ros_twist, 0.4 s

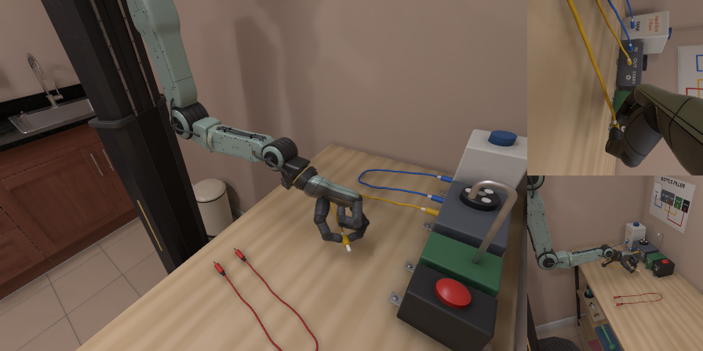R 603 -233 51, 29 -70 -65, 93 36 2, 2, tips 22 40 128, 24 70 131, 8 54 76, -14 51 68. Base. Camera 580 -653 520, -30 77 -56, 95 30 -9

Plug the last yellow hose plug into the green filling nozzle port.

twist: {linear: {x: 0.080, y: 0.031, z: 0.010}, angular: {x: 0.01, y: 0.03, z: 0.64}}
gripper: {position: 0.000}
thumb: {thumb_x: 0.003, thumb_y: 0.006, thumb_z: -0.002}
index: {index_x: 0.002, index_y: -0.004, index_z: -0.003}
middle: {middle_x: 0.000, middle_y: 0.000, middle_z: 0.000}
ring: {ring_x: 0.000, ring_y: 0.000, ring_z: 0.000}
cmd_vel: {linear: {x: 0.000, y: 0.000}, angular: {z: 0.000}}
